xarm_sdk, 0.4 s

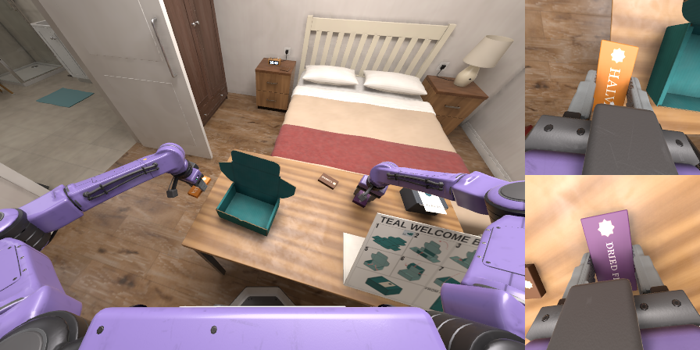R 551 -467 19, 16 -13 -98, -61 -79 0, 54. L 533 262 127, 19 -8 -98, -38 -92 0, 44. Base. Head 0 52. Camera 126 0 716, 62 0 -79, 0 -100 0
right.set_servo_cartesian([551.3, -467.4, 18.9, 179.9, -12.0, -37.5])
right.set_gripper_position(487)
left.set_servo_cartesian([533.0, 261.9, 126.7, 180.0, -12.0, -22.5])
left.set_gripper_position(402)
base.move(0.0, 0.0, 0.0)
head.move(-0.1, 52.0)

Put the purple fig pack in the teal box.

right.set_servo_cartesian([550.6, -467.5, 40.0, 179.9, -12.0, -37.5])
right.set_gripper_position(453)
left.set_servo_cartesian([532.8, 262.0, 127.0, 180.0, -12.0, -22.5])
left.set_gripper_position(367)
head.move(0.0, 52.0)
